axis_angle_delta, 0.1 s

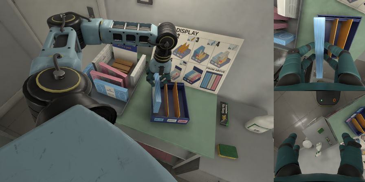R 441 -165 406, 0 0 -100, 0 100 0, 112, tips 19 -66 131, 19 66 131, -19 66 131, -19 -66 131. L 410 302 174, -1 0 -100, 75 -66 -1, 17, tips 19 16 131, 19 -16 131, -19 -16 131, -19 17 131. Base. Head 51 54. Camera 99 57 640, 36 45 -81, 78 -62 0

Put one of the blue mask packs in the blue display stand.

right position: 0.0 0.0 0.0; index: 0.0 0.0 0.0; middle: 0.0 0.0 0.0
left position: 0.4 -0.3 -1.0; rotation: 0.01 -0.35 -0.94 1.8; gripper: 0.2; thumb: 0.0 -1.0 -0.4; index: 0.0 1.7 -0.7; middle: 0.0 1.6 -0.7; ring: 0.0 -1.5 -0.6
base: 0.0 0.0 0.0
